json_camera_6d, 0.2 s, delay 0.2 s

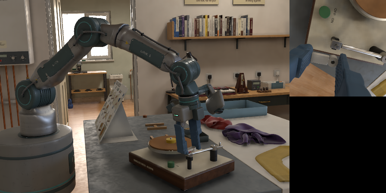R 164 161 983, 16 96 23, 79 -27 55, 44. Base. Camera 460, -3 -99 -16
{"arm": {"position": [0.164, 0.161, 0.983], "rotation": [-0.593, -0.094, 0.799, 0.789, -0.267, 0.554], "gripper": 0.044}, "base": [0.000, 0.000, 0.000]}

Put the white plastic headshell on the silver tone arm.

{"arm": {"position": [0.162, 0.161, 0.987], "rotation": [-0.593, -0.084, 0.801, 0.788, -0.264, 0.556], "gripper": 0.038}, "base": [0.000, 0.000, 0.000]}
